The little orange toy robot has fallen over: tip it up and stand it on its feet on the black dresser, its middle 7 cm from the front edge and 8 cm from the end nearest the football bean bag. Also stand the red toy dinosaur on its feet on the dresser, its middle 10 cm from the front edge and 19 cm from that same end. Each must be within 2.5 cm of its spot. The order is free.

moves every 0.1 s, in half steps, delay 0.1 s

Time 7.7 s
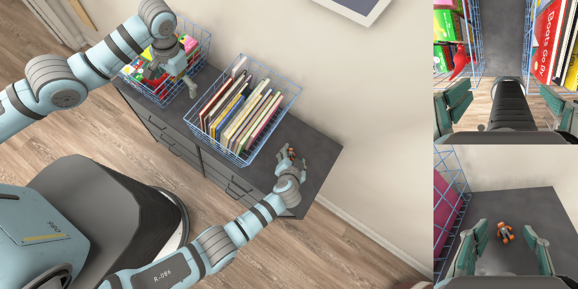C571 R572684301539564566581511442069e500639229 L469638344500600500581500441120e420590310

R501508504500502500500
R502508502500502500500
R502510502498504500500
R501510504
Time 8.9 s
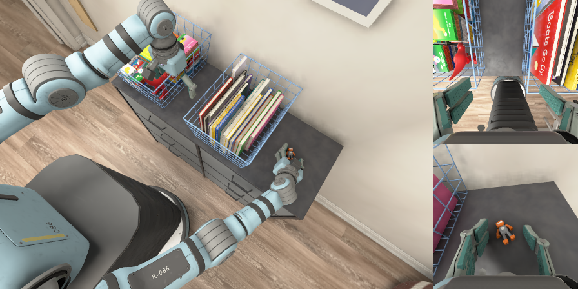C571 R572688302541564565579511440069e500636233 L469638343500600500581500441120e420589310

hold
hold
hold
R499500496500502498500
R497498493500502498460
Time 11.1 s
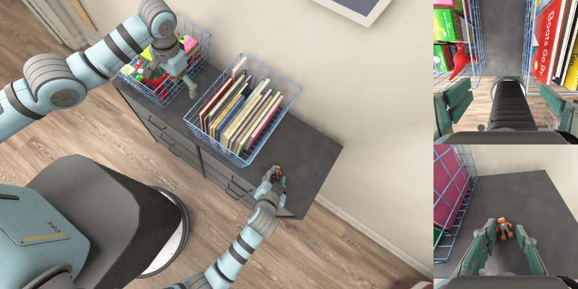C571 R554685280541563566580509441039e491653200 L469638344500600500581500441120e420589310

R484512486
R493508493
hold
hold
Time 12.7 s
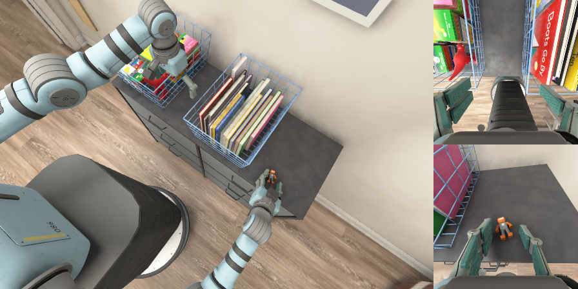C571 R551687278539565565581510442053e489654194 L469638344500600500581500441120e420589310

R503504507469498518500
R505504507460498522500
R503506507456498524500
R503506507458498524500
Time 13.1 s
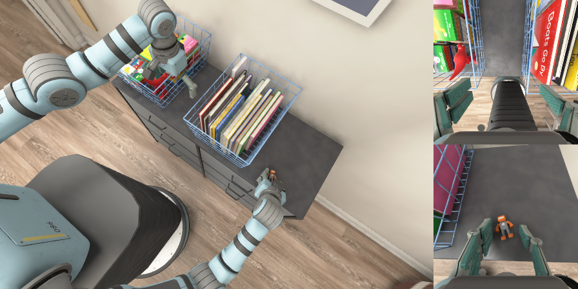C571 R551687279528583548581506441054e493651206 L469638344500600500581500441120e420589310

R505508507460498522500
R505508509463498521500
R503510508465500519500
R501510506469500516500
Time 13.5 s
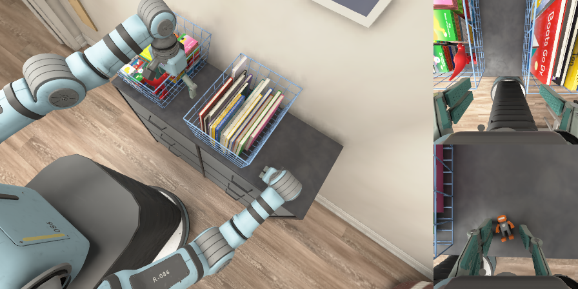C571 R552688281512597522581504442054e499641228 L469638343500600500581500441120e420589310

R501506504478498509500
R500504502487498504500
R500504500
R500502500498500498500
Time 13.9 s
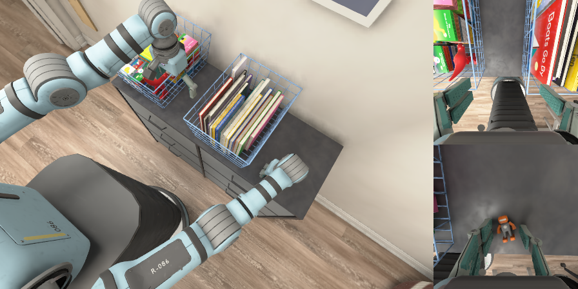C571 R552689282504600508582501442053e501628241 L469638344500600500581500441120e420589310

hold
R500504500
R502504500500494500500
R508502503500480498500
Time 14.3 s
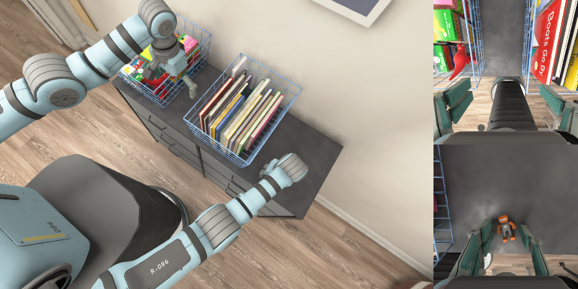C571 R552689282505600507582500443053e501627241 L469638344500600500581500441120e420589310

R511502506503474496500
R510502503502482498500
hold
hold
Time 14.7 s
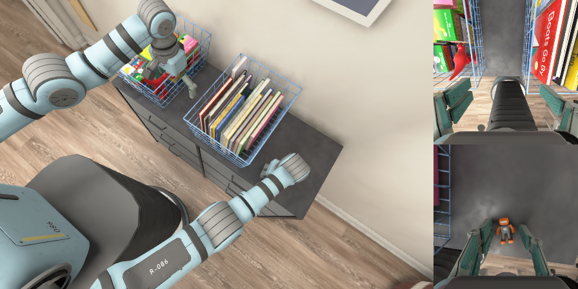C571 R553689282504600509589501454054e502624243 L469638344500600500581500441120e420589310

R502502500500500498472
hold
hold
hold
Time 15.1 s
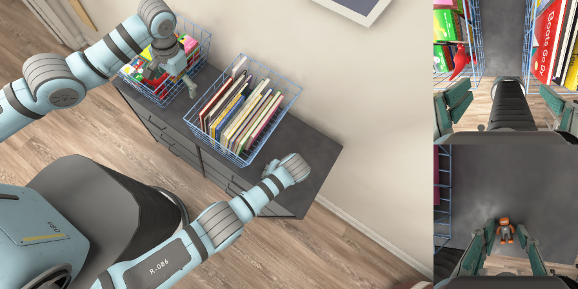C571 R553689282504600509589501455037e502624243 L469638344500600500581500441120e420589310

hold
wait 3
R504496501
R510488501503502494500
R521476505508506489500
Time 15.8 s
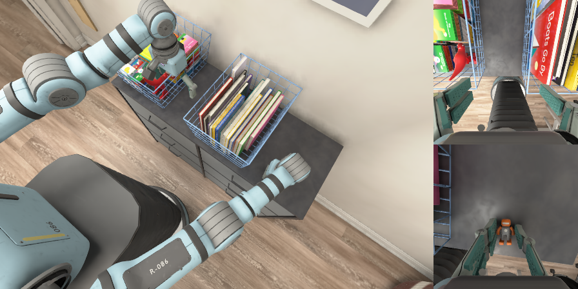C571 R553688282504600509589500454036e502624243 L469638344500600500581500441120e420589310

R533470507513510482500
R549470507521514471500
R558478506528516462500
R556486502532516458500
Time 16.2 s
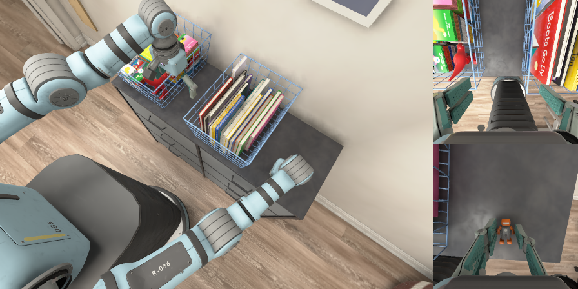C571 R560683284518597517585493448036e502630238 L469638344500600500581500441120e420589310

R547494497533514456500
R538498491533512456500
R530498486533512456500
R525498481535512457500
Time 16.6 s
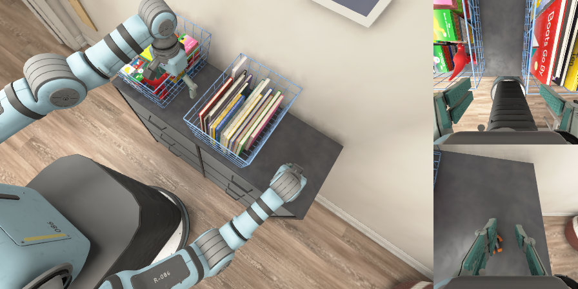C571 R570681283548581534575482437036e498643225 L469638344500600500581500441120e420589310

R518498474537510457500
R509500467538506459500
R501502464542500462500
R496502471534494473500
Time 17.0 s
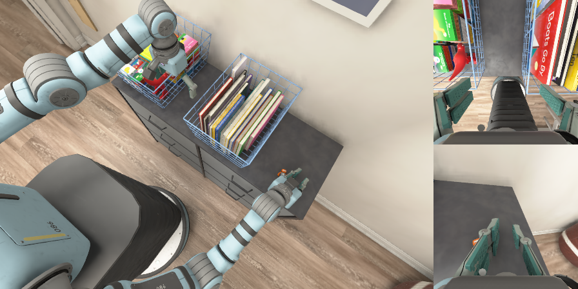C571 R574681278571552547564479426026e491653209 L469638344500600500581500441120e420589310

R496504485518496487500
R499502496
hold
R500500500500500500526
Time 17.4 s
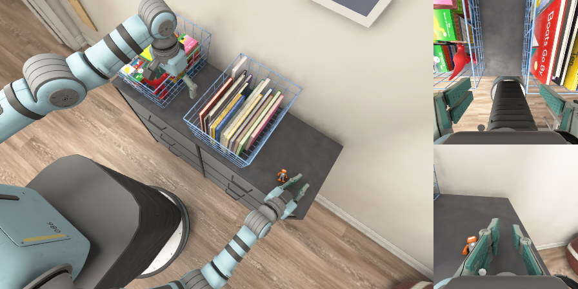C571 R574681274575535556564483425026e487656201 L469638343500600500581500441120e420589310

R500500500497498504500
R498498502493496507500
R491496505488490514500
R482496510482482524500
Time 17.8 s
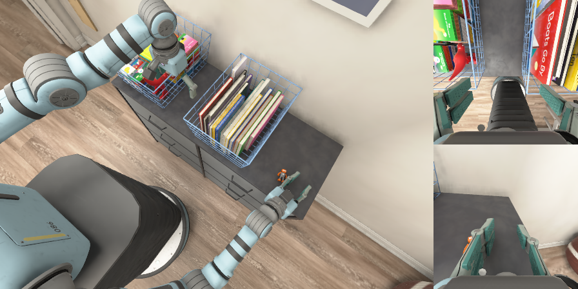C571 R574681275574538556565483426051e488655201 L469638344500600500581500441120e420589310

R478496513478476529500
R476498515475474531500
R474500514475474531500
R474504514475474531500
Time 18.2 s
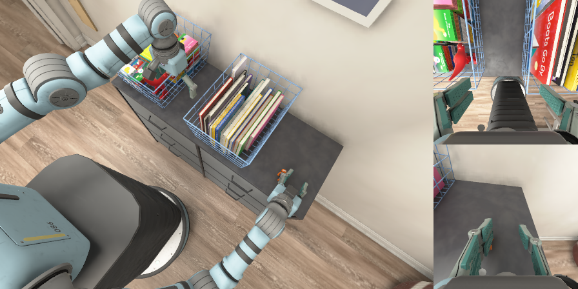C571 R570681277556559558578486439052e494650202 L469638344500600500581500441120e420589310

R476506513475474531500
R476508513478474529500
R478506509482480524500
R483502508487486518500
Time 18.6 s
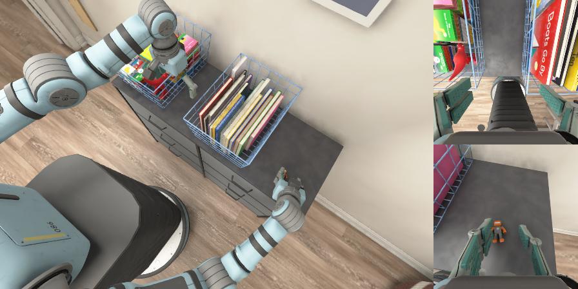C571 R565682280531578554590494456052e500644211 L469638344500600500581500441120e420589310

R489500504492492511500
hold
hold
hold
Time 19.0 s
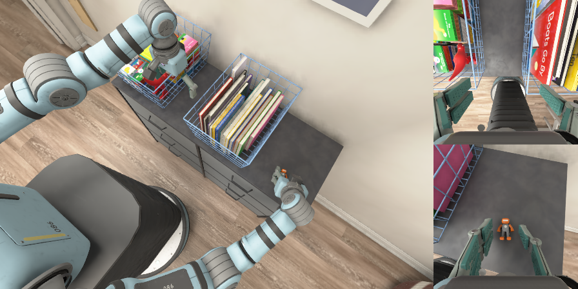C571 R562683281520584551593500463052e502641217 L469638344500600500581500441120e420589310

R500504500
R502510500
R502516500
R500520502
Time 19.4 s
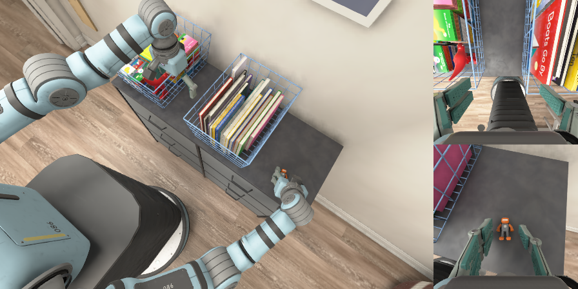C571 R562684281520584551593500463052e502641217 L469638344500600500581500441120e420589310

R500520502
R500514502
hold
R500504500
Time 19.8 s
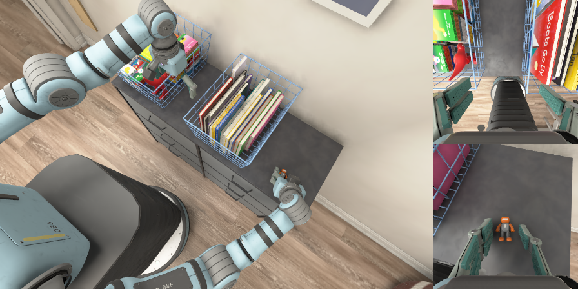C571 R562687281520584551593500463052e501641218 L469638343500600500581500441120e420589310

hold
R500504500498500500474
hold
hold
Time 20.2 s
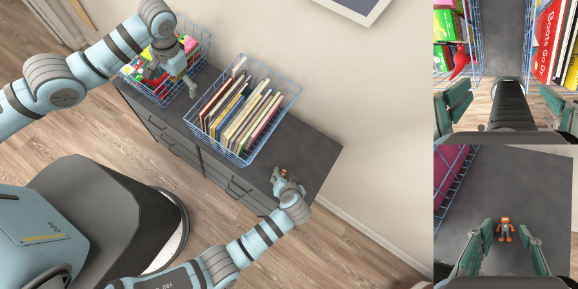C571 R562687281520584551593500463050e502641218 L469638344500600500581500441120e420589310

R504506499500500498500
R504506499
hold
hold
hold
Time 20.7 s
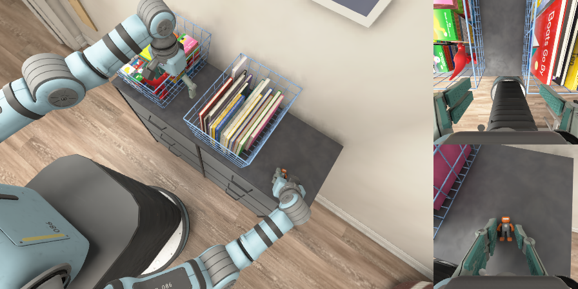C571 R562687281520584551593500463035e501641218 L469638344500600500581500441120e420589310

R501500496
R497496493500502500500
R490490486500508500500
R479488479500516500500
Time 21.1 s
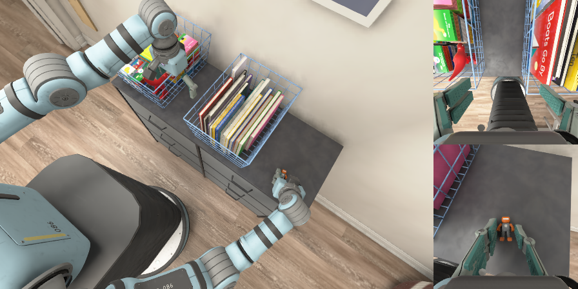C571 R562686280521584550592500462035e501642217 L469638344500600500581500441120e420589310

R472494474500520500500
R470500473500520500500
R475508480500514502500
R484512487500508502500
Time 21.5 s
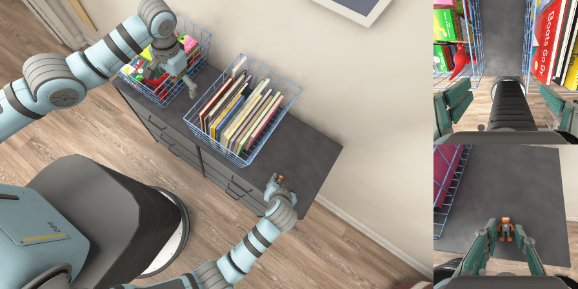C571 R556685275528584547586499449035e498647208 L469638343500600500581500441120e420589310

R491510493
R495508495
R496506497
hold
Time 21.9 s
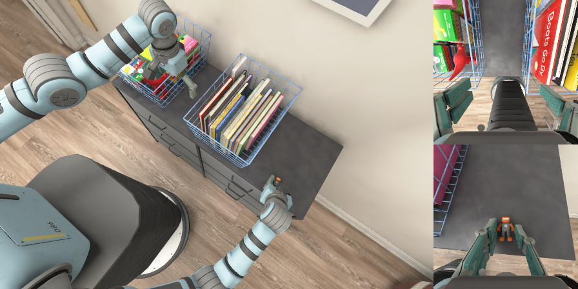C571 R555687274529584547585500447035e496649205 L469638344500600500581500441120e420589310

hold
hold
R500500500500500500500
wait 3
R500500500500500500518
hold
hold
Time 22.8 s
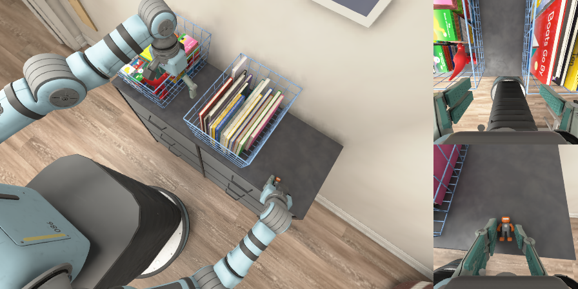C571 R554687274529584547585500447035e496649205 L469638344500600500581500441120e420589310

hold
R500500500498500502500
R500504500491500505500
R502506500482500510500
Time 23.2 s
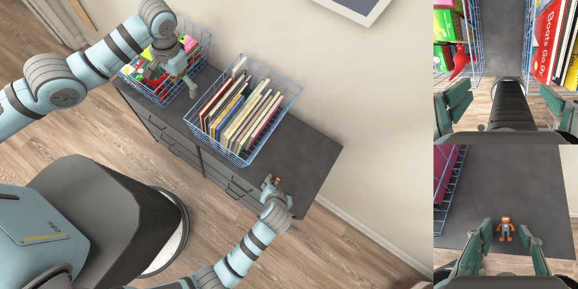C571 R555687274528584546585500447053e496649205 L469638344500600500581500441120e420589310

R504506503471500518500
R506508503465500521500
R505508505464500523500
R505510507465502521500
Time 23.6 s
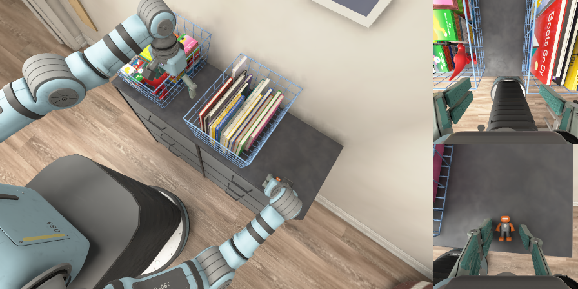C571 R555688274518594530585500448054e499643219 L469638344500600500581500441120e420589310

R503510507469502518500
R499510504478500513500
R498508502485498508500
R498506500492498503500
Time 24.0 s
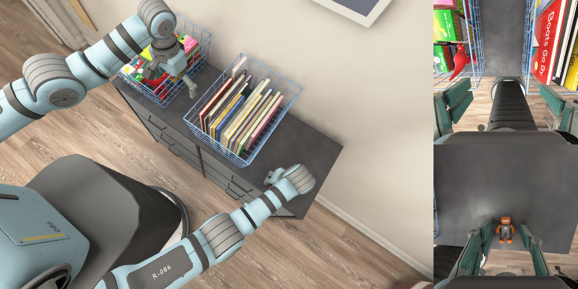C571 R556689276504600508585501447053e503627238 L469638344500600500581500441120e420589310

hold
R502504498500500500500
hold
hold
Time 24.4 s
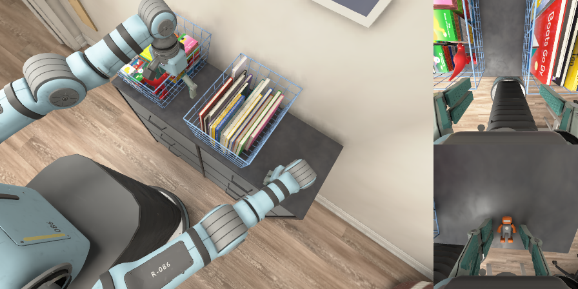C571 R555689275502600504585500448053e504621241 L469638344500600500581500441120e420589310

hold
R506502501500502498500
R510502501501504496490e507474509
R510502503502504498472e503474507
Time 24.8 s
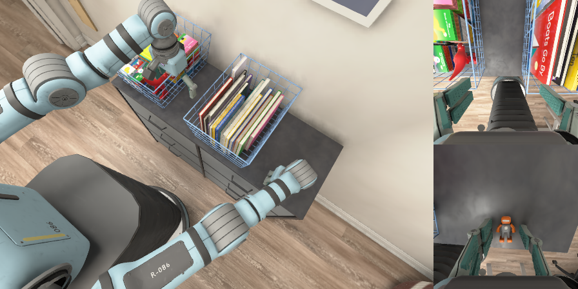C571 R556689275502600504585500447054e505620241 L469638343500600500581500441120e420589310

Re502488502
R506504501500500498500
hold
hold
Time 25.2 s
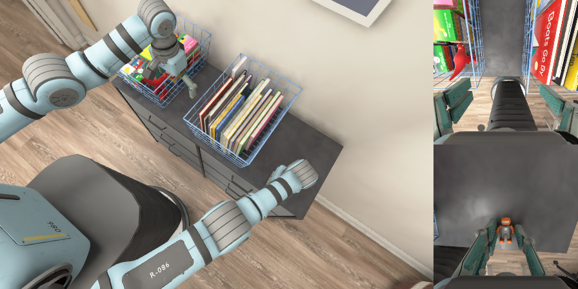C571 R556689276503600505585500447035e505616243 L469638344500600500581500441120e420589310

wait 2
R504498501
R508490501501502496500e497520492
R522476503506504489500
R538468506511508481500
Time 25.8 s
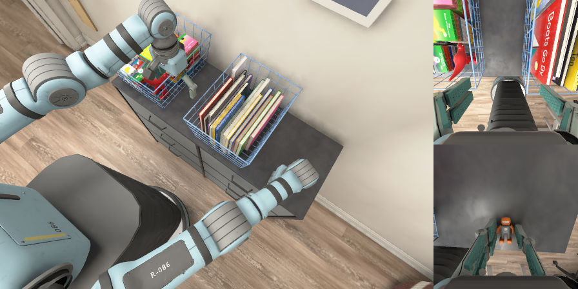C571 R557688276504600504584499446035e505618242 L469638344500600500581500441120e420589310

R555470508517512470500
R569476510522512463500
R571484511525512457500
R566490508525512455500
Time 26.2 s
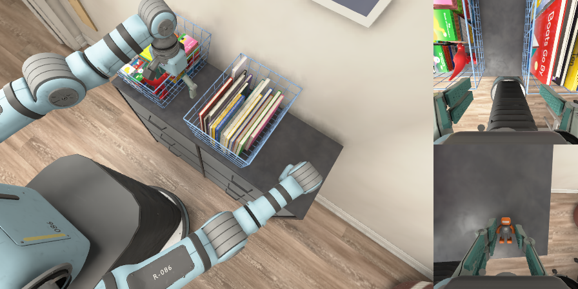C571 R568682278523596514579490440035e504627236 L469638344500600500581500441120e420589310

R556496502527510453500
R547498497529508456500
R536498489529508454500
R525496481529506454500
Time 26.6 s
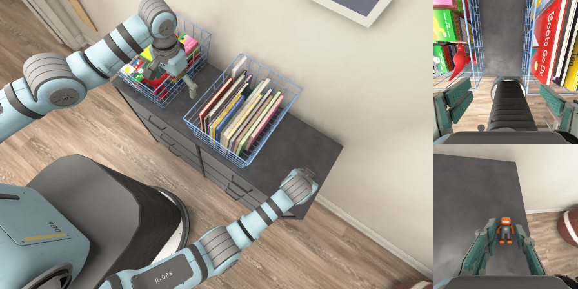C571 R580681278553580528569479431035e501638227 L469638344500600500581500441120e420589310

R510498471531502456500
R499500465534498459500
R487502466536492463500
R476502470539488467500
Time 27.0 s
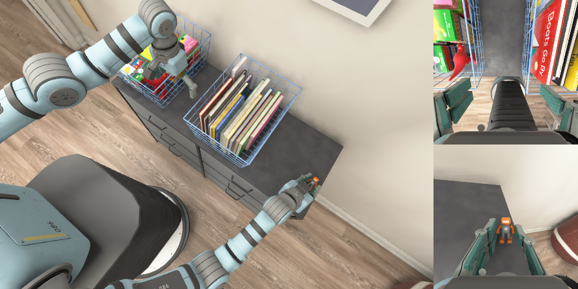C571 R583681273574553541560475424035e494650211 L469638344500600500581500441120e420589310

R469504479540484474500
R463506490541478480500
R460506496543476484500
R462508496542478488500
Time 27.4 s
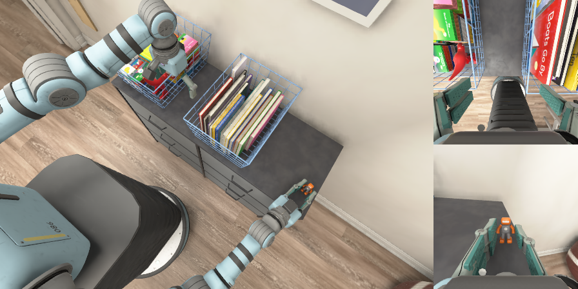C571 R577681269576523561565486425035e488655197 L469638343500600500581500441120e420589310

R468514497533482493500
R474520498523486497500
R486520500
R494518501504498501500
